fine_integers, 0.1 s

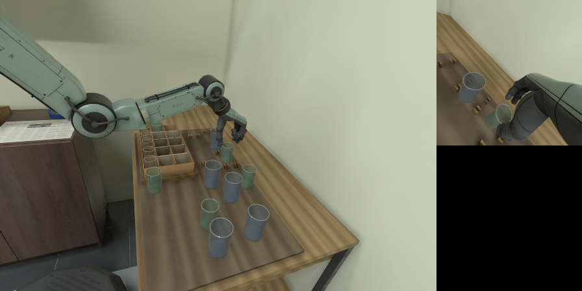R 598 -468 915, 0 0 -100, 79 -61 0, 61, tips 19 16 149, 31 96 150, 8 96 150, -13 49 80. Base. Camera -159 -619 1331, 84 21 -50, 30 -95 10
59756,-46779,91504,-28200,-13820,-45,6059,1925,1597,14916,3104,9575,15019,813,9557,14981,-1335,4867,7987,0,0,0

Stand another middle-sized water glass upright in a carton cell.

59749,-46744,90488,-28200,-13824,-43,5302,1925,2047,14916,3104,9125,15019,813,9157,14981,-1332,4818,7925,7,1,0
